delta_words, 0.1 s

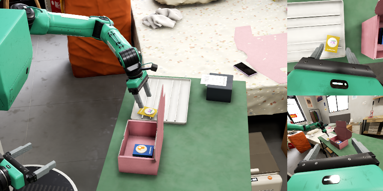R -338 993 1044, 68 7 73, 73 -1 -69, 110. L -20 1206 1605, 29 95 -12, -39 0 -92, 76. Base. Camera 1290, -1 59 80, 100 2 0

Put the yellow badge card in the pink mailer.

R right 0 L left 1 down 11 away 13 cw 1 B500500500
